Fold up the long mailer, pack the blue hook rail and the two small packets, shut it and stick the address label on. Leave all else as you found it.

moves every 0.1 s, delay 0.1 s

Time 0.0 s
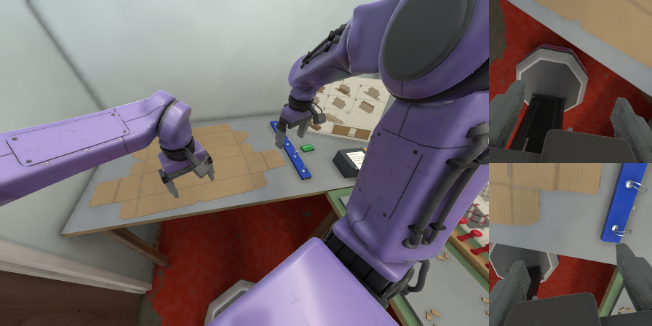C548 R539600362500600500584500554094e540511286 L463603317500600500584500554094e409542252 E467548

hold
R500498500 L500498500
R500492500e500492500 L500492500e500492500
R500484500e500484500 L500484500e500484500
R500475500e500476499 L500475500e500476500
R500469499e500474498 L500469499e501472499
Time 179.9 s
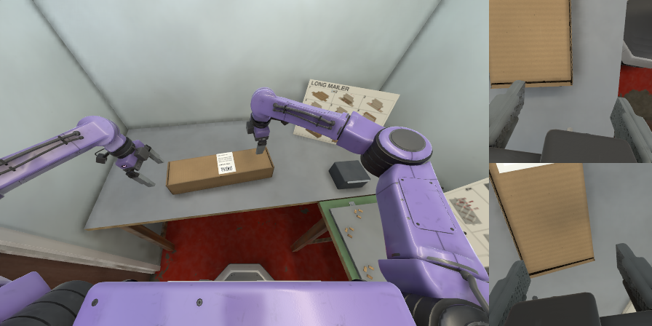C553 R511630371496598520480480596094e578572306 L416634335531595500499501400094e368569258 E500553

hold
hold
hold
hold
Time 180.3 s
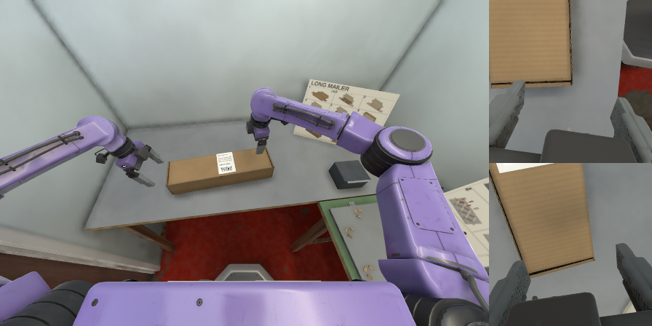C553 R511630371496598520480480596094e578572306 L416634335531595500499501400094e368569258 E500553

done
